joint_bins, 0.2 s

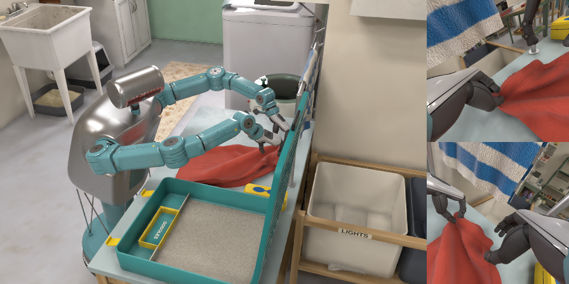R joints 126 -1 -90 48 87 -60 48, 742 69 898, -4 29 -96, 99 17 1, 49, tips 15 15 124, 21 80 126, 4 78 125. L joints 127 40 -105 70 105 -47 23, 751 215 830, -5 -29 -96, -98 18 -1, 0, tips 15 -46 122, 20 -57 125, 4 -56 124. Torso joints 70. Base. Camera 984 -1263 1893, -28 77 -57, 95 32 -4

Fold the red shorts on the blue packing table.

121 116 131 103 131 131 114 115 128 133 127 128 126 127 128 125 127 128 128 128 128 128 128 128 0 128 128 128 128 128 128 128 128 128 128 128 128 128
